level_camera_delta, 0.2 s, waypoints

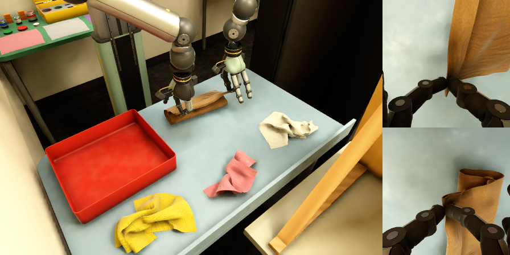R -42 626 718, -4 99 10, -60 -10 80, 0, tips 0 -10 145, 23 78 145, 0 6 147, -23 77 145. L 146 620 841, 3 100 -4, -57 5 82, 0, tips 0 11 145, 23 -84 143, 0 -6 146, -23 -80 144. Base. Camera 714, -1 70 71, 100 2 0

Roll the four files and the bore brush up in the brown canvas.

R499500501501500501500t500514493i500500499m500478488r500501500 L500500500501500500500t500485493i500496497m500522488r500500500 B501500500
